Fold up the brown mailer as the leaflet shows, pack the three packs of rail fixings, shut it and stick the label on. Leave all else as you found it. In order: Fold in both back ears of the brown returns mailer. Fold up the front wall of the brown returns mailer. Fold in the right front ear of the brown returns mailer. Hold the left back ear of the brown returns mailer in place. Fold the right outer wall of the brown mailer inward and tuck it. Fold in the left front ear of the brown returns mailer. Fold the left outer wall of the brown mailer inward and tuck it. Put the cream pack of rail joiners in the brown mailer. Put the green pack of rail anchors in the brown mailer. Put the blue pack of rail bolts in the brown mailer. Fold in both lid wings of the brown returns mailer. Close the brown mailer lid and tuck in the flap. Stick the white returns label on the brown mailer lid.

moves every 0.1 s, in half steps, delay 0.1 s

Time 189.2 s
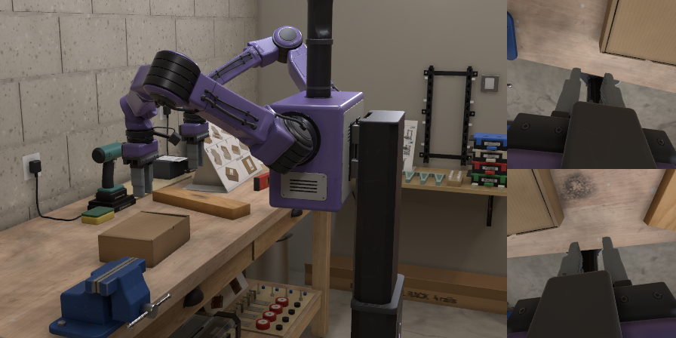C513 R459603718499600500535501594030e528516751 L430603639500600500535500594029e456527561

B500500429
R486506492 B500500427
L486510486 B500500425
B500500421
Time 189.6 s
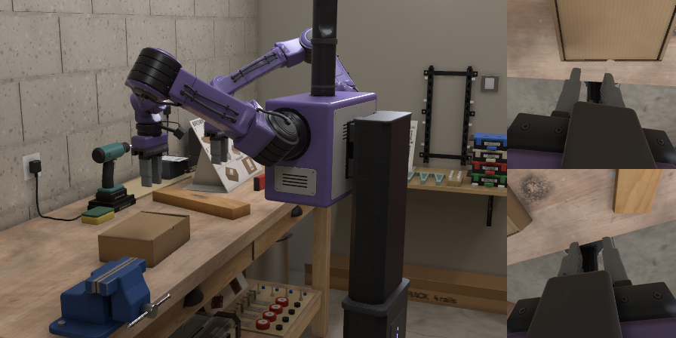C513 R475605735500600500553500585030e549515752 L430605663501600500553500585029e442528580

B500500417
R521502521499502501500 B500500413
B500500410
B500500409
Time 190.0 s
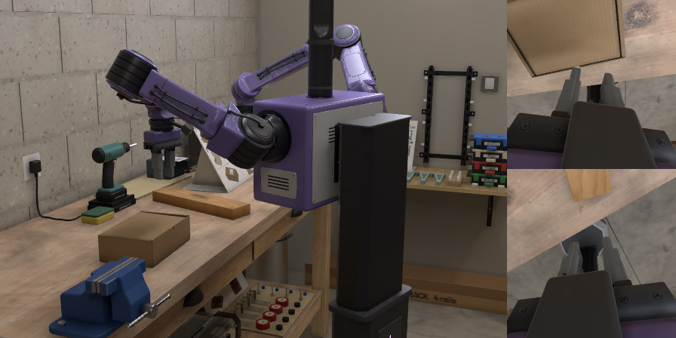C513 R501604750500600500571500570030e578516750 L440604690500600500571500570029e432527609

B500500406
B500500404
B500500406
B500500408
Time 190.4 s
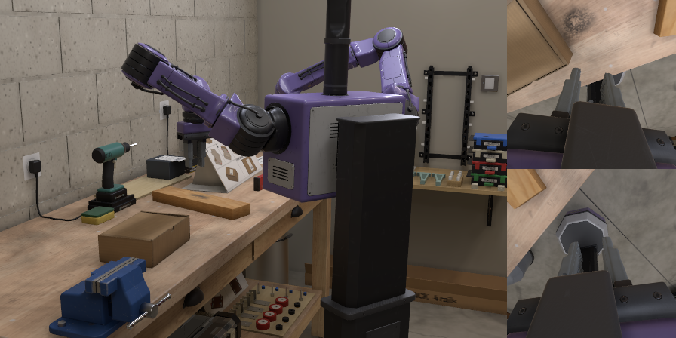C513 R531604758500600500587500549030e601515738 L457604716500600500587500549029e426528637

B500500408
B500500409
B500500410
B500500413
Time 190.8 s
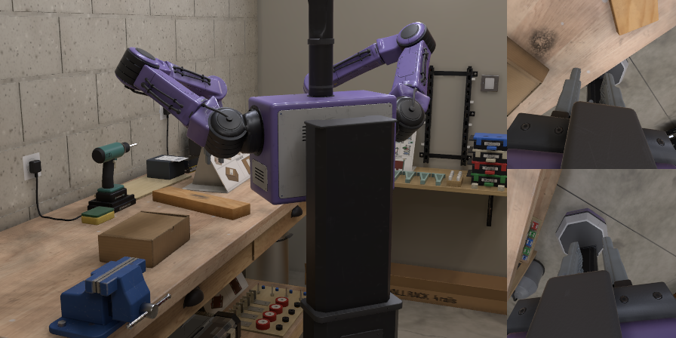C513 R558604760501600500597499526030e629516722 L476605737501600500596499526029e432526671

B500500415
B501499417
L472502492 B501499424
B500499430
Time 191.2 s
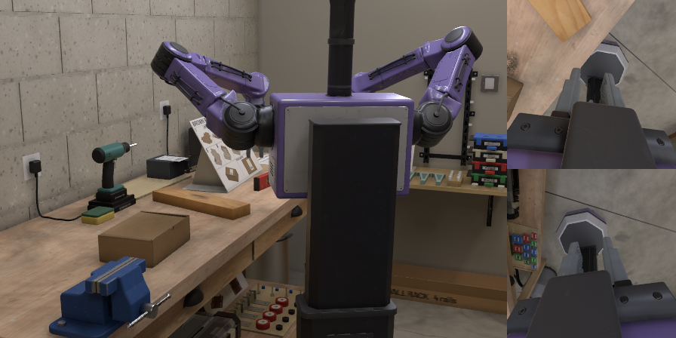C513 R587604754500600500600500504030e644516703 L502604750500600500600500504029e441527697

R497502506 B499499436
B499499439
B499499444
B499499450
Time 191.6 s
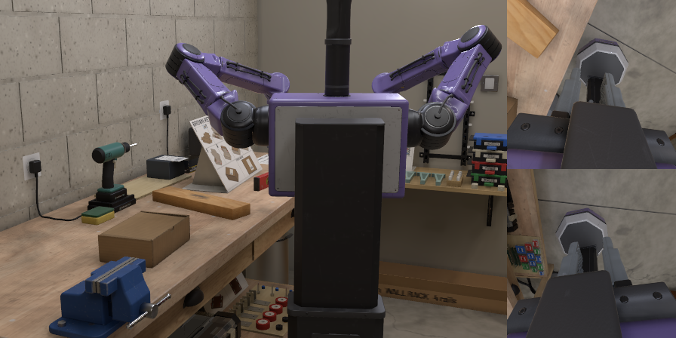C513 R604604748500600500599500489030e651516690 L519604757500600499599500489029e450527710

B500499457
R489498503 L487502501 B500499464
B500499471
B500499477
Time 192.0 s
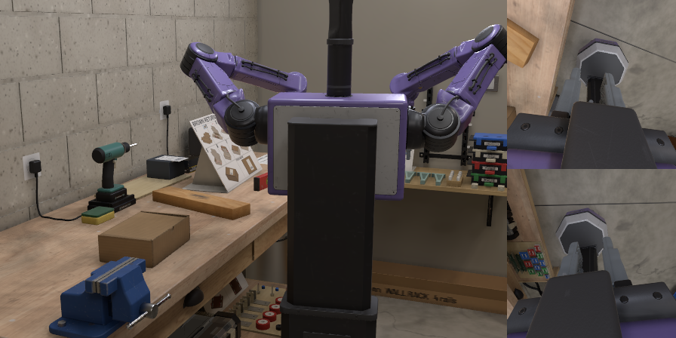C513 R615604740500600500597500477030e657516675 L533604759500600500597499477029e460527723

R501500499 B501499483
R497500500500498500500 B501499491
L494500500 B504499499
B513499509
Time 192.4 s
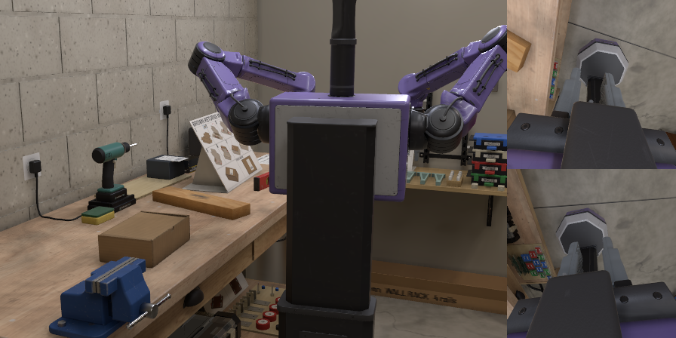C513 R619604738500600500597500474030e658516672 L537604760500600500596500473029e463527726

B526500520
L503502506500498500500 B540500533
B551502544
L499506510 B559502550
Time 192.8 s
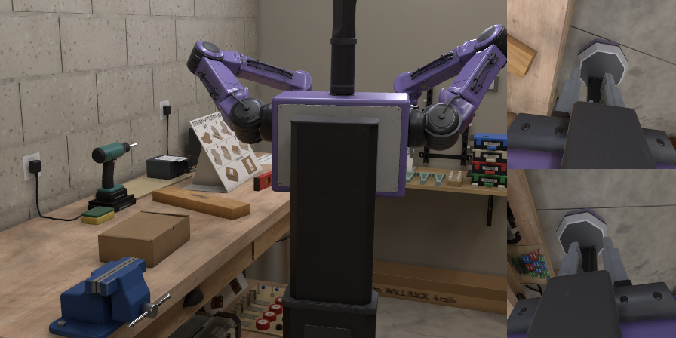C513 R617604755500600501598500479030e660516691 L534603772500600500598500479029e462527735

R496502507 L496504507 B565504557
B569504556
B570504555
B566504551
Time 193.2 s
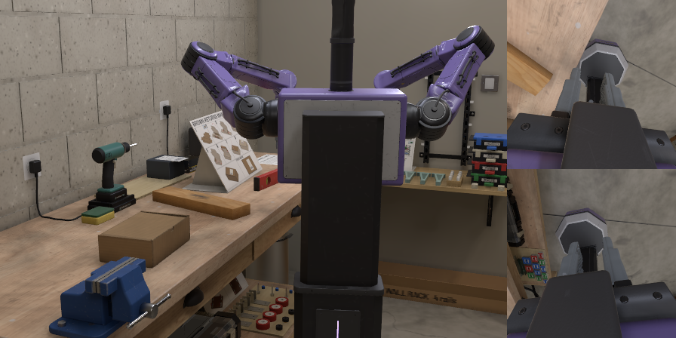C513 R605604790500600500600500493030e657516733 L520604795500600500600500494029e454527748

B561504548
B553504541
B543503532
B531502521
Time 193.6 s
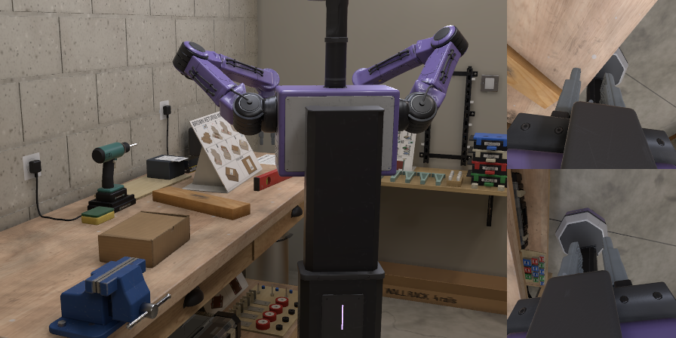C513 R592605818500600499600500505030e650516766 L507604813500600500600500505029e447527757

R501494490 B517502510
L506496492
hold
hold
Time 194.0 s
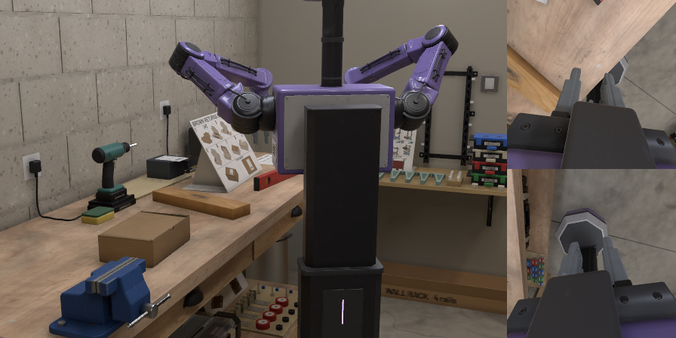C513 R589604822500600500600500507030e648516772 L505604815500600500600500507029e446527759

R501500499
hold
hold
R500500500
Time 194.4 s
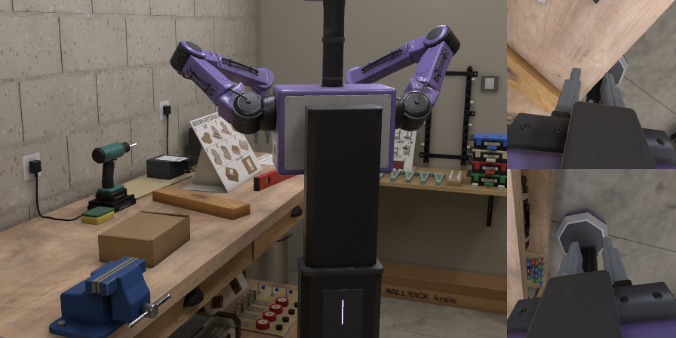C513 R590604822500600500600500507030e649516771 L505604815500600500600500507029e446527759

hold
hold
hold
L499500501
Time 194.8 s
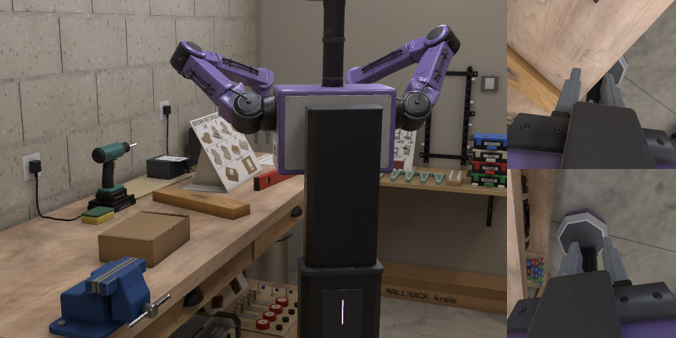C513 R590604821500600500600500507030e649516771 L505604815500600500600500507029e446527759

hold
hold
B500500500
Le494512503
Le484528507
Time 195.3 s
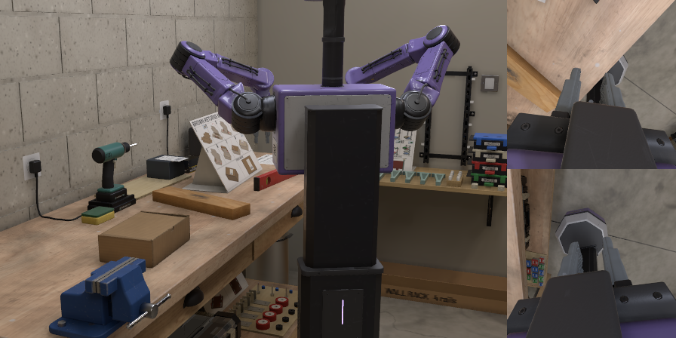C513 R590604821500600500600500507030e649516771 L505604815500600500600500507029e446527759

Le477546511
Le473556513
L489502506504498496500e465560501
L473504516510494487500e450560479
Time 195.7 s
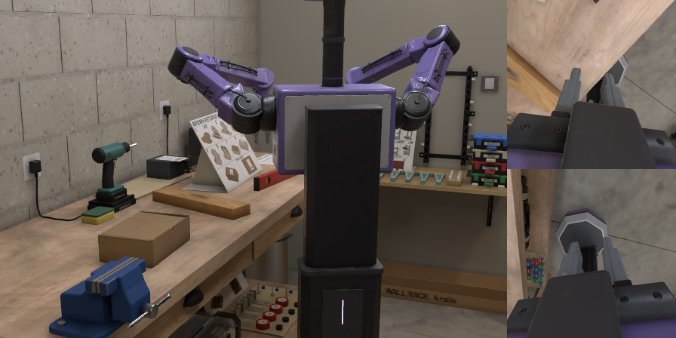C513 R590604821500600500600500507030e649516771 L505604815500600500600500507029e443534761

L452504525520494475500
L432502534530494459500
L421498537535498445500
L415496534541502434500
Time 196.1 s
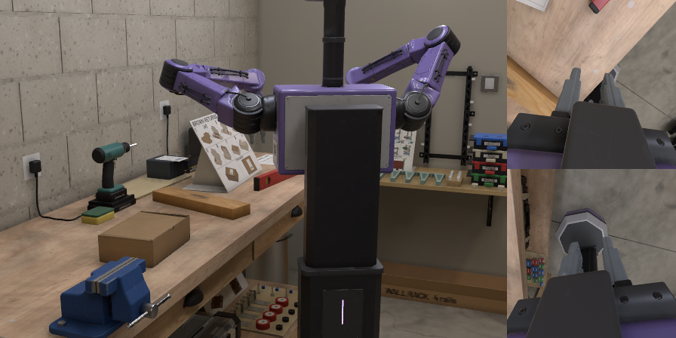C513 R590604821500600500600500507030e649516771 L499604819513599510599486509029e431545751

L418492528542504426500
L419492521541504422500
L425492513538500419500
L425494507534496418500
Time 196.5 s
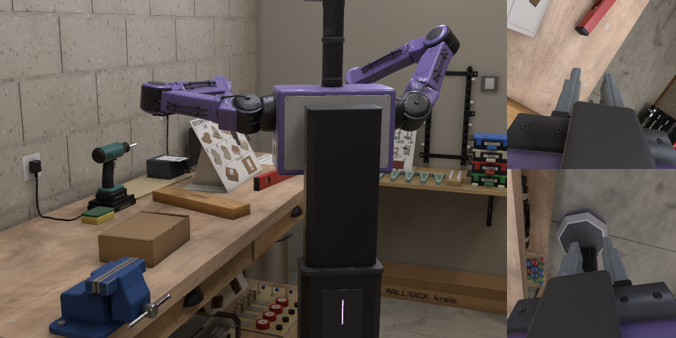C513 R590604821500600500600500507030e649516771 L487604823548583528586449500029e422560730

L425500501528490415500
L425506496523484415500
L425512490517476415500
L425518487511470415500
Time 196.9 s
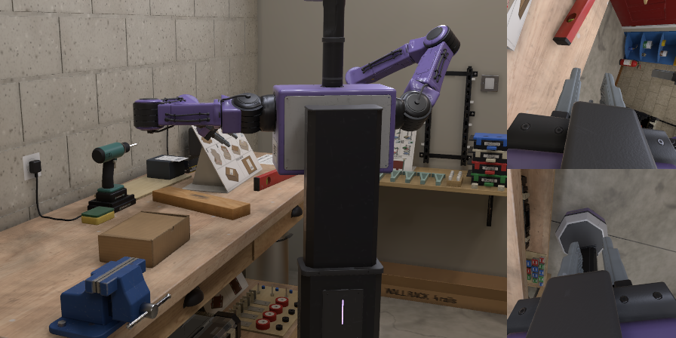C513 R590604821500600500600500507030e649516771 L476604823576551540557418494029e421567717

L424524489507464417500
L419530490501460419500
L414536499497452424500
L405540507493446431500
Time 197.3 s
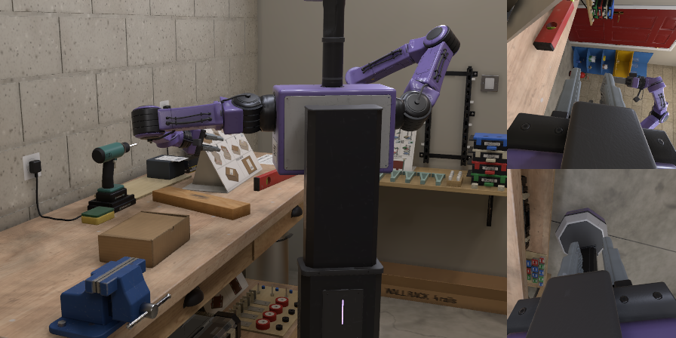C513 R590604821500600500600500507030e649516771 L465607821582515556519402498029e422571711

L394544527490436439500e501508493
L380542552487428453500
L370540582484422470500
L364534610483422492500
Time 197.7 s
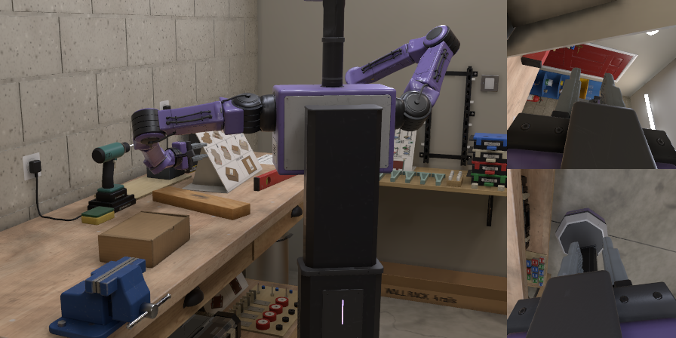C513 R590604821500600500600500507030e649516771 L449613825561495579488401503029e422572711

L367526630480426508500
L374518646479432521500
L388512646479442530500
L410506639480452531500
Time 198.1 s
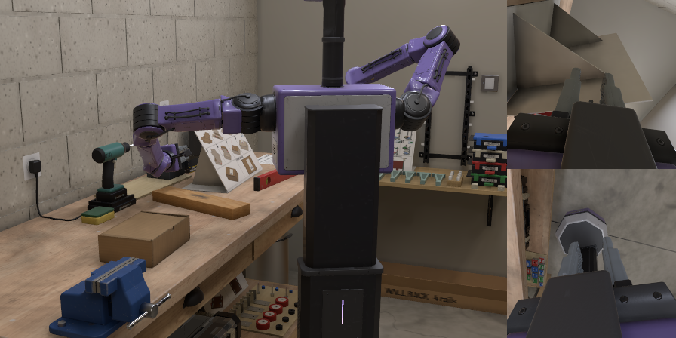C513 R590604821500600500600500507030e649516771 L431617841532502595487401506029e421569719

L435504622484464527500
L459502600489476520500
L479500572493486513500
L492498545
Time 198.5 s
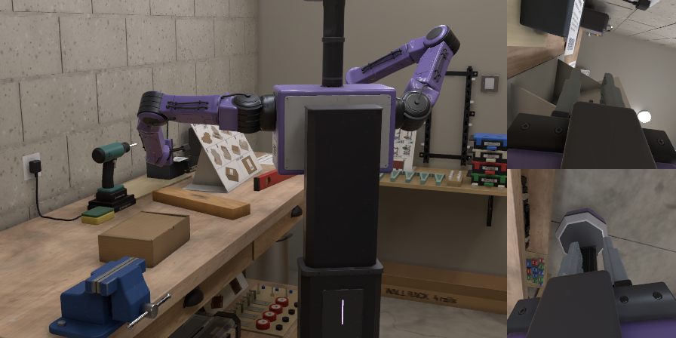C513 R590604821500600500600500507030e649516771 L419618859510513599499401513029e423563737

hold
hold
hold
hold
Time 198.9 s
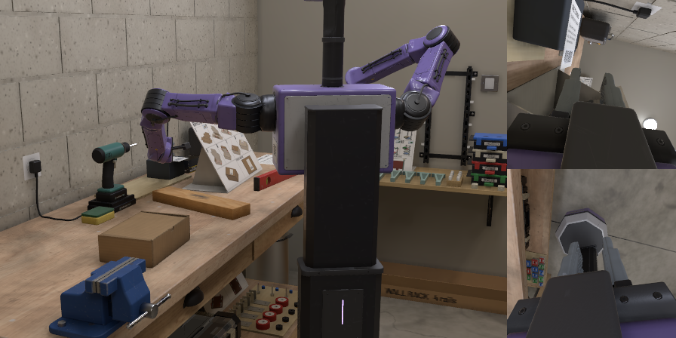C513 R590604821500600500600500507030e649516771 L418618865507515599501401515029e425562743

hold
hold
L511520508500498500500
L523540517
L537566534
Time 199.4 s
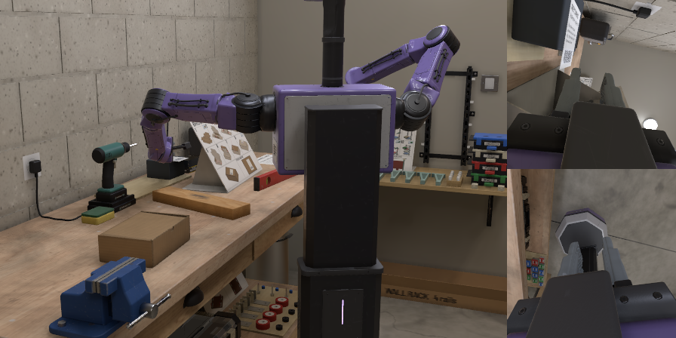C513 R590604821500600500600500507030e649516771 L418619865506515599501401515029e426562744

L544580549500498500500
L541572564
L533554566
L520530559
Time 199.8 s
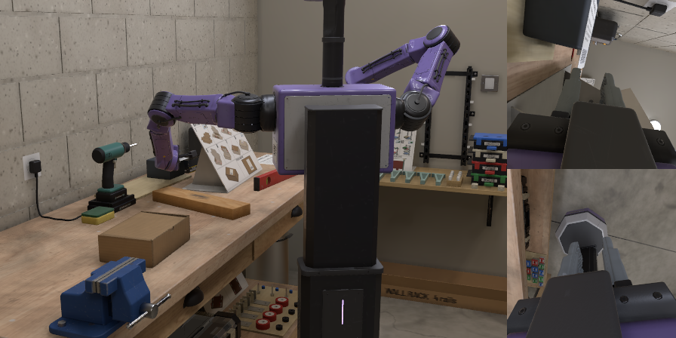C513 R590604821500600500600500507030e649516771 L424630873506515599501401515029e431568757

L513516547
L507506530
L504504516500498500470
hold
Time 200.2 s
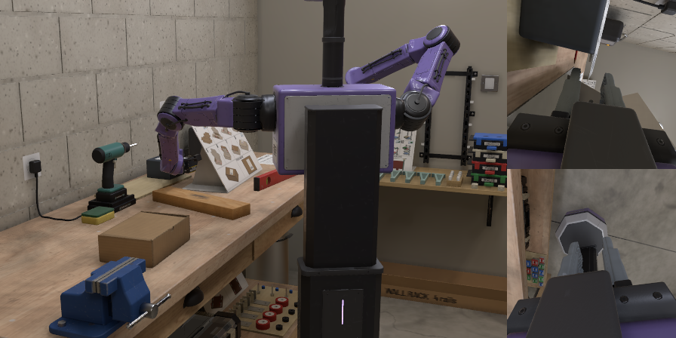C513 R590604821500600500600500507030e649516771 L426633880506515599501401515029e436571762

L499500501
hold
hold
hold
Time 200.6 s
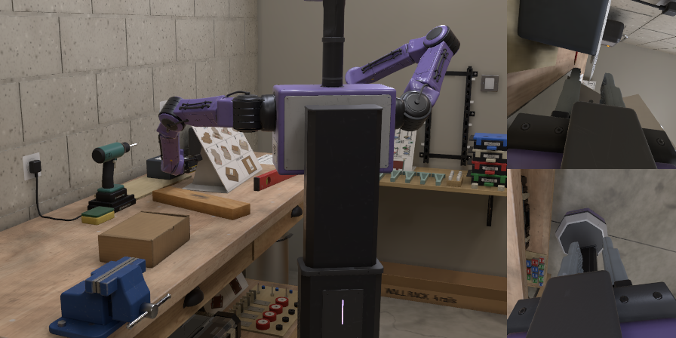C513 R590604821500600500600500507030e649516771 L426633880505515599501401515015e436571762

hold
hold
hold
hold
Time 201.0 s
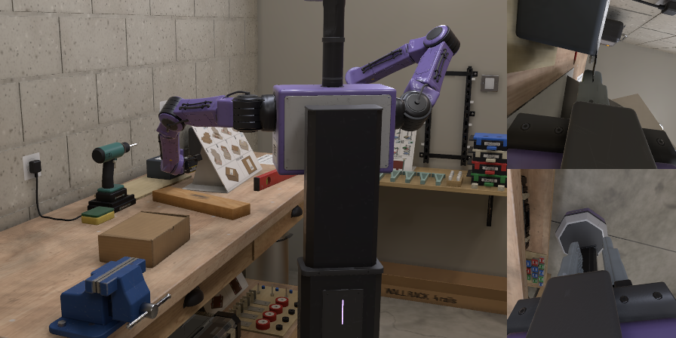C513 R590604821500600500600500507030e649516771 L426632880505515599501401515000e436571762

L496494499
L492482497
L483464494
L473446487
L463436463
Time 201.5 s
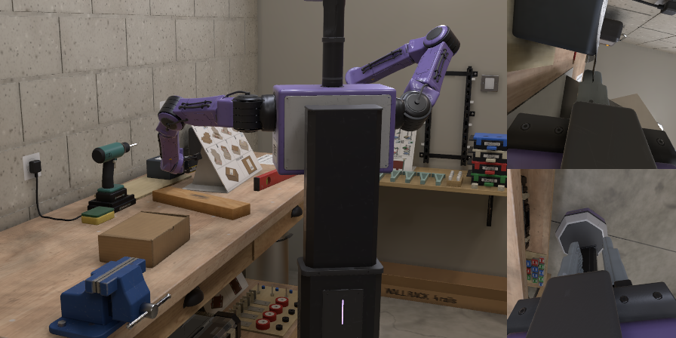C513 R590604822500600500600500507030e649516771 L425630880505515599501401515000e434568761

L460426438503500497500
L460414410508500494500
L463402390517502492500
L477390378527502487500
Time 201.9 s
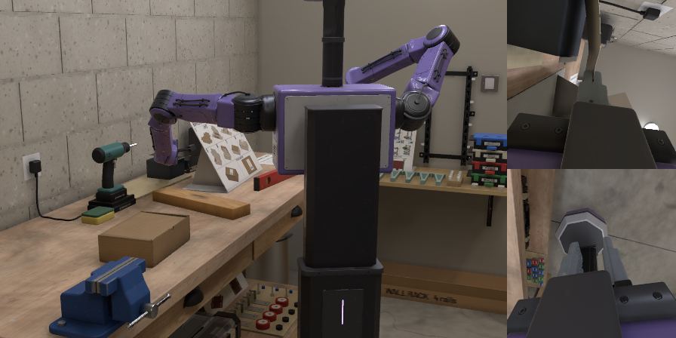C513 R590604821500600500600500507030e649516771 L419619871504514599499401514000e426562746

L491382376535504484500
L511374378545506480500
L528370381554510477500
L548368387561514476500
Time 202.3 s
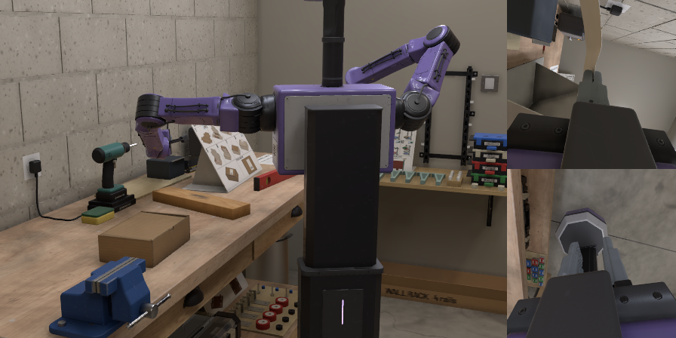C513 R590604821500600500600500507030e649516771 L417602853506497600492400497000e421568720

L564372391569516476500
L582382398572520479500
L596394404575526484500
L615416411572532493500
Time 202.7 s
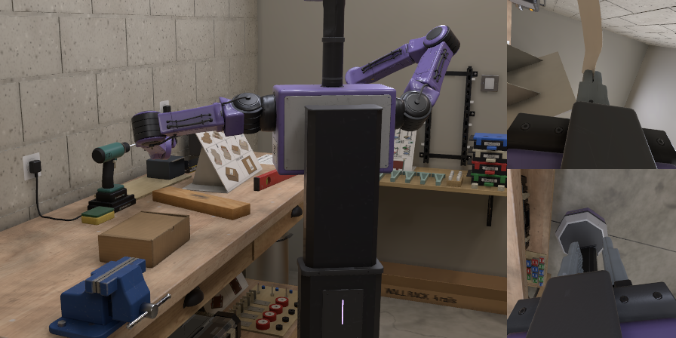C513 R590604821500600500600500507030e649516771 L426584837511464592479408466000e423576707

L630436418569538501500
L646464428564544513500
L657490436555550524500
L661518446542554534500
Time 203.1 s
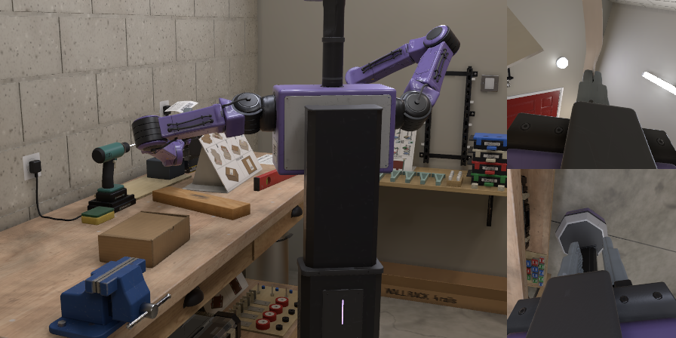C513 R590604821500600500600500507030e649516771 L445574826527435571470424442000e422575712

L661540458528556542500e497400639
L656560469513558549500
L648572479499558552500
L636578486483556551500
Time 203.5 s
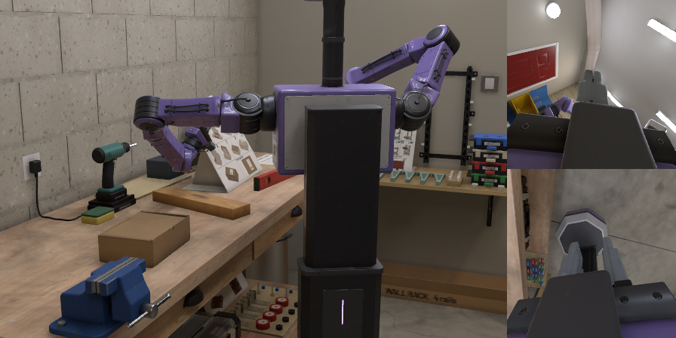C513 R590604821500600500600500507030e649516771 L469580820557435551469426440000e422561731

L619580491469552548500e527442583
L600578499458546545500
L583574501449542542500
L569568504443536540500
